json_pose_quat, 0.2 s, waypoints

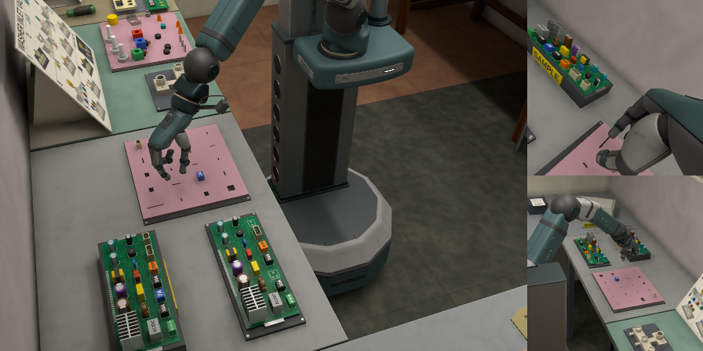R 396 -557 96, 19 4 -98, 26 -97 1, 11, tips 15 28 124, 15 65 125, 6 44 74. Base. Camera 1323 -669 909, -70 24 -67, 33 94 0
{"arm": {"position": [0.396, -0.557, 0.096], "rotation": [0.005, -0.987, -0.131, -0.095], "gripper": 0.011, "thumb": [0.015, 0.028, 0.124], "index": [0.015, 0.065, 0.125], "middle": [0.006, 0.044, 0.074]}, "base": [0.000, 0.000, 0.000]}

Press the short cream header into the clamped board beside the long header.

{"arm": {"position": [0.328, -0.573, 0.093], "rotation": [0.003, -0.992, -0.093, -0.082], "gripper": 0.012, "thumb": [0.016, 0.028, 0.124]}}
